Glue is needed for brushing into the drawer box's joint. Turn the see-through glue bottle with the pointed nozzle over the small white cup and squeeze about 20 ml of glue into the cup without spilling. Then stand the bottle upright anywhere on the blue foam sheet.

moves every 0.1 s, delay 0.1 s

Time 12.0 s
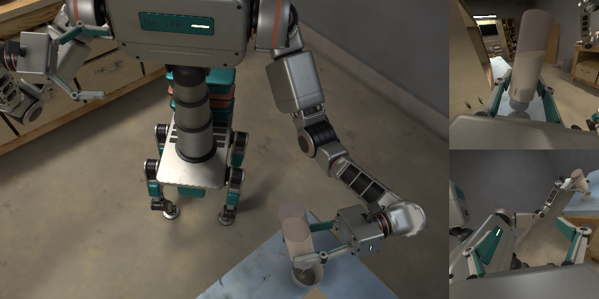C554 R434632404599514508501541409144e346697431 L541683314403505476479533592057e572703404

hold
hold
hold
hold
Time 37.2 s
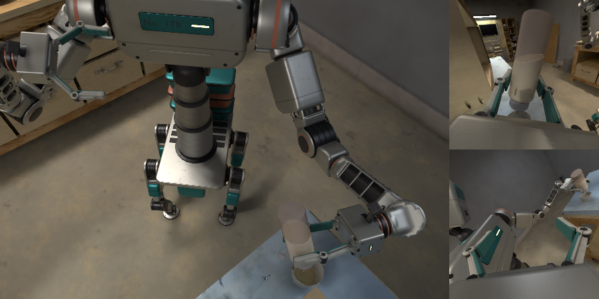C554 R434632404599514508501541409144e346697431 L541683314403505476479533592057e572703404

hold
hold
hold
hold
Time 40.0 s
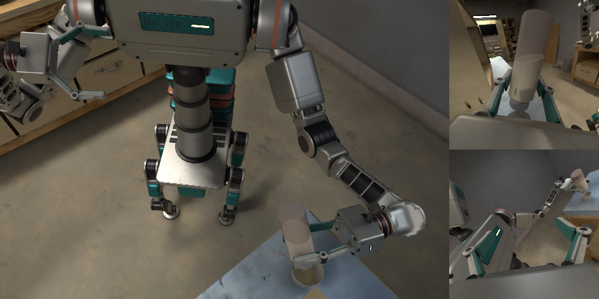C554 R434632404599514508501541409144e346697431 L541683314403505476479533592057e572703404

hold
hold
hold
hold
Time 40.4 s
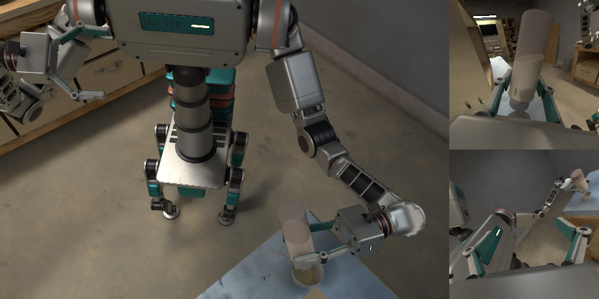C554 R434632404599514508501541409144e346697431 L541683314403505476479533592057e572703404

hold
hold
hold
hold
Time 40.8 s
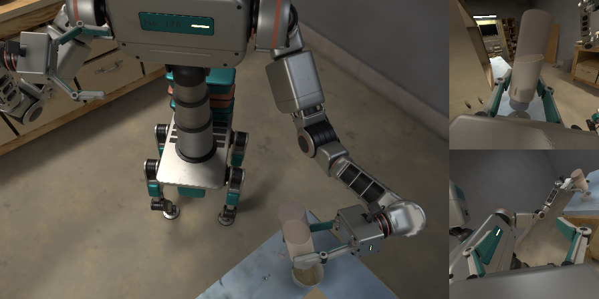C554 R434632404599514508501541409144e346697431 L541683314403505476479533592057e572703404

hold
hold
hold
hold
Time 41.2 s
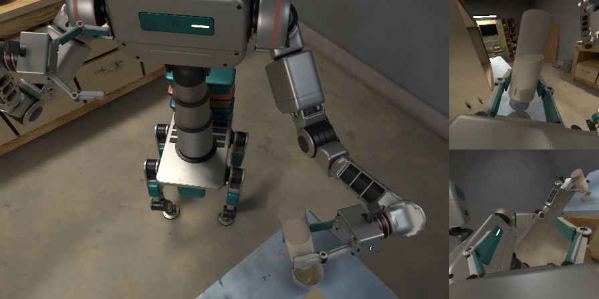C554 R434632404599514508501541409144e346697431 L541683314403505476479533592057e572703404

hold
hold
L500499500500500500508
hold
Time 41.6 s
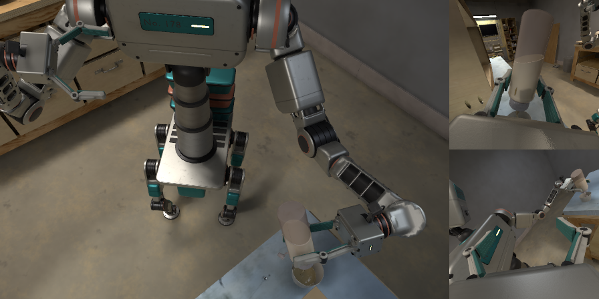C554 R434632404599514508501541409144e346697431 L541683314403505476479533592057e572703404

hold
hold
hold
hold
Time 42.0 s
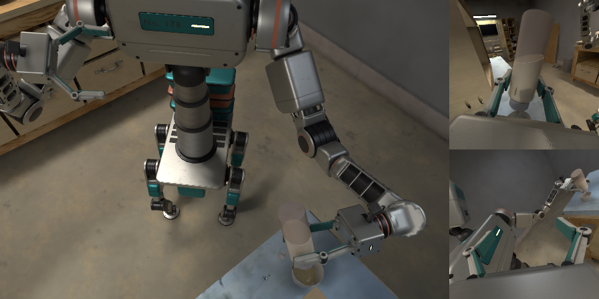C554 R434632404599514508501541409144e346697431 L541683314403505476479533592058e572703404

hold
hold
L500500501499500500500
L499500503496500499500
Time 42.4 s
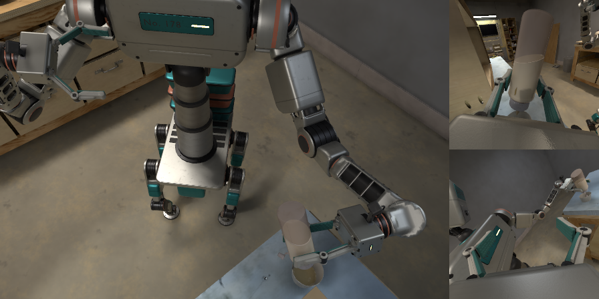C554 R434632404599514508501541409144e346697431 L541683314403505476479534592058e572703404

L499500506492500498500
L498500509487501497500e498507505
L498499511484501496500e498509507
L497499512481502495500e499509508
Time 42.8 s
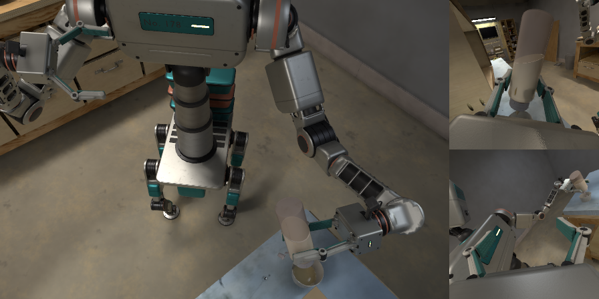C554 R434632404599514508501541409144e346697431 L540683316403505475480544587058e571706406

L497499513479502495500
L497499514478502494500
L498498513478501494500
L498498512478501494500
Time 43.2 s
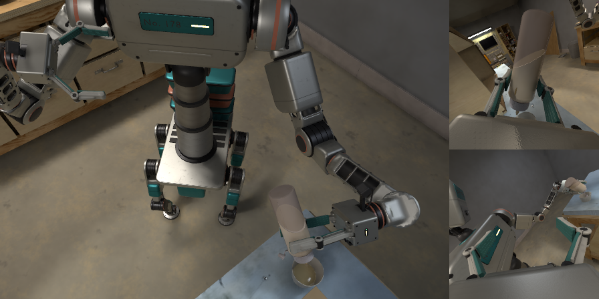C554 R434632404599514508501541409144e346697431 L539683321403506475486569571058e572710410

L498498511478501494500
L498498509478500494500
L498498508478500493500
L498498508479500493500e499507507
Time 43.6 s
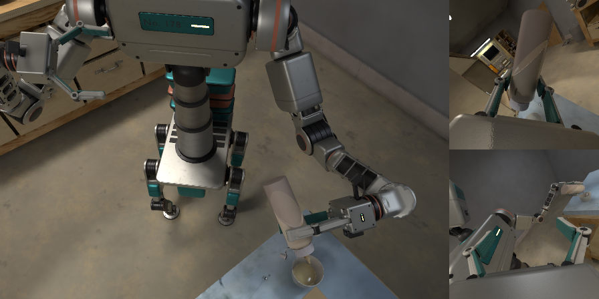C554 R434632404599514508501541409144e346697431 L539683325404506474493587549058e573713414

L498498507479500493500
L498498505479500493500
L499498504478500493500
L501498504479500492500
